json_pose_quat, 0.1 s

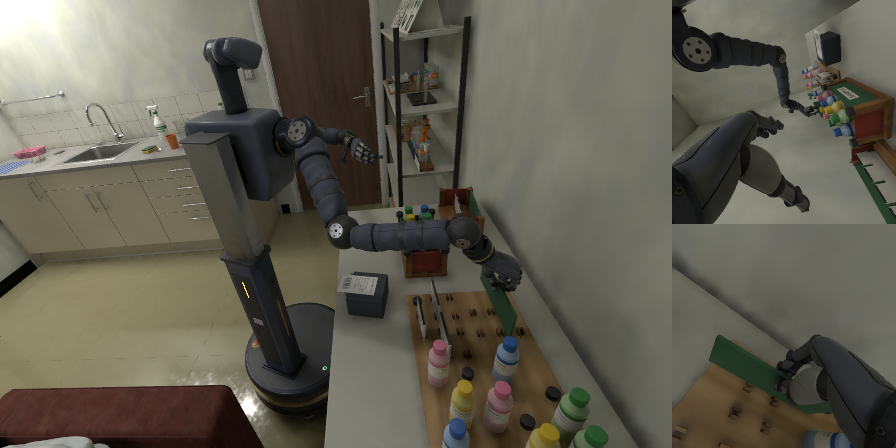R -59 -812 929, 1 0 -100, 37 -93 0, 0, tips 15 41 124, 24 54 125, 6 55 125, -10 40 61, -21 40 55. L 386 -332 1074, -4 -96 -28, 98 1 -18, 96, tips 15 12 123, 21 -106 124, 4 -106 125, -13 -107 122, -28 -104 102. Base. Camera -756 -765 1572, 73 42 -54, 42 -90 -13
{"right": {"position": [-0.059, -0.812, 0.929], "rotation": [0.002, 0.983, 0.186, 0.003], "gripper": 0.000, "thumb": [0.015, 0.041, 0.124], "index": [0.024, 0.054, 0.125], "middle": [0.006, 0.055, 0.125], "ring": [-0.010, 0.040, 0.061], "little": [-0.021, 0.040, 0.055]}, "left": {"position": [0.386, -0.332, 1.074], "rotation": [0.372, 0.522, 0.607, -0.470], "gripper": 0.096, "thumb": [0.015, 0.012, 0.123], "index": [0.021, -0.106, 0.124], "middle": [0.004, -0.106, 0.125], "ring": [-0.013, -0.107, 0.122], "little": [-0.028, -0.104, 0.102]}, "base": [0.000, 0.000, 0.000]}

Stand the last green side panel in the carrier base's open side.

{"right": {"position": [-0.020, -0.794, 0.960], "rotation": [0.001, 0.983, 0.181, 0.002], "thumb": [0.024, 0.090, 0.088], "index": [0.017, 0.027, 0.110], "middle": [0.004, 0.031, 0.108], "ring": [-0.010, 0.041, 0.058], "little": [-0.021, 0.040, 0.054]}, "left": {"position": [0.387, -0.332, 1.074]}}
